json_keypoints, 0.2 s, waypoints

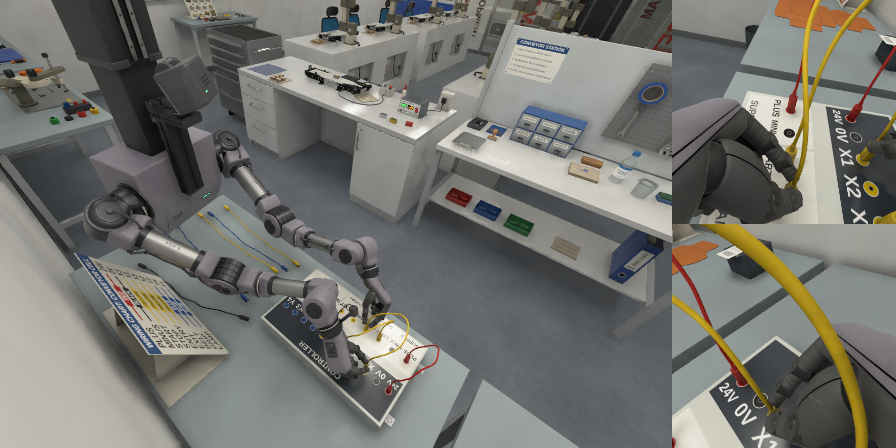R 780 -143 94, 58 37 -73, 32 -92 -21, 0, tips 15 36 125, 21 55 126, 5 43 74, -11 40 66, -27 38 59. L 745 -14 94, -6 -67 -74, -98 -10 17, 0, tips 15 -37 125, 21 -56 126, 5 -43 74, -11 -40 66, -27 -38 59. Base. Camera 811 -501 936, -28 67 -68, 90 44 6
{"right": {"points": [710.7, -186.7, 181.3, 776.9, -133.6, 96.0, 783.4, -152.1, 91.8], "thumb": [14.8, 36.3, 124.8], "index": [21.1, 55.4, 126.4], "middle": [5.0, 43.4, 73.9], "ring": [-11.4, 40.5, 65.5], "little": [-27.0, 37.6, 59.2]}, "left": {"points": [751.4, 66.9, 182.3, 734.7, -14.9, 95.6, 754.4, -12.8, 92.2], "thumb": [15.0, -36.5, 124.6], "index": [21.2, -55.8, 125.6], "middle": [5.0, -43.5, 74.1], "ring": [-11.3, -40.1, 65.6], "little": [-27.0, -37.6, 59.4]}, "base": [0.0, 0.0, 0.000]}

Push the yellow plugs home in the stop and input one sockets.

{"right": {"points": [710.6, -186.7, 180.9, 776.8, -133.5, 95.5, 783.3, -152.3, 91.3], "thumb": [15.8, 40.3, 122.8], "index": [21.1, 50.4, 123.4], "middle": [5.0, 43.3, 73.9], "ring": [-11.5, 40.5, 65.6], "little": [-27.1, 37.5, 59.3]}, "left": {"points": [751.4, 66.9, 182.0, 734.7, -14.9, 95.2, 754.3, -12.9, 91.8], "thumb": [15.1, -35.0, 124.4], "index": [21.3, -51.8, 125.5], "middle": [5.0, -43.5, 74.0], "ring": [-11.6, -40.5, 64.9], "little": [-27.1, -37.8, 59.3]}}
